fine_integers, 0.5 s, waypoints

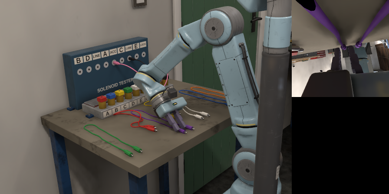R 306 70 19, -71 5 -70, -6 -100 -1, 19. Camera -374 836 504, 69 -64 -34, -70 -72 -5
30649,7046,1948,-28671,896,12057,1857

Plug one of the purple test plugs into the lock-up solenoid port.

30482,6954,1343,-28693,884,12035,46
